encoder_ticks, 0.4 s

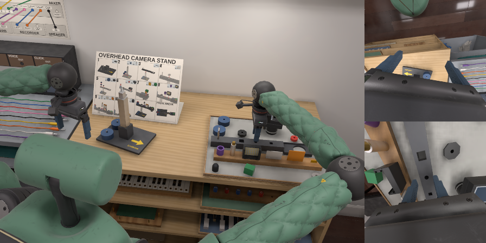R joints 110 39 -108 88 -75 85 -66, 869 -224 78, 0 0 -100, 93 37 0, 40. L joints 139 73 -100 141 128 -102 71, 393 301 237, 0 0 -100, 0 100 0, 110. Torso joints 473. Base. Camera -276 -446 966, 72 36 -59, 45 -89 2
3301,2496,815,3053,1200,3016,1298,40,3634,2878,913,3658,3508,892,2859,110,473,0,0,2048

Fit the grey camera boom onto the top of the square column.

3288,2496,813,3053,1191,3006,1304,58,3634,2877,912,3657,3508,893,2859,110,473,0,0,2048
